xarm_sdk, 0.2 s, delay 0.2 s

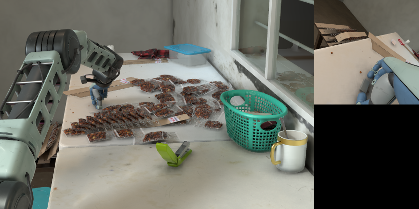R 457 810 -3, -1 0 -100, -27 96 0, 22, tips 14 15 90, 14 63 91, 5 37 62, -8 34 55, -18 33 50. Camera 475 -950 562, 11 95 -30, 99 -11 0
arm.set_servo_cartesian([456.7, 810.5, -3.0, 179.8, -0.3, -164.5])
arm.set_gripper_position(231)
arm.move_thumb(13.8, 15.4, 90.1)
arm.move_index(13.8, 62.8, 90.7)
arm.move_middle(5.0, 37.0, 61.9)
arm.move_ring(-8.3, 34.0, 55.3)
arm.move_little(-18.2, 32.9, 49.9)

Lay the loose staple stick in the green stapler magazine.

arm.set_servo_cartesian([456.3, 808.5, -6.5, 180.0, -0.3, -164.5])
arm.set_gripper_position(130)
arm.move_thumb(14.3, 21.8, 89.6)
arm.move_index(14.5, 56.5, 90.3)
arm.move_middle(5.0, 37.0, 60.4)
arm.move_ring(-8.3, 34.0, 53.8)
arm.move_little(-17.7, 32.9, 49.8)
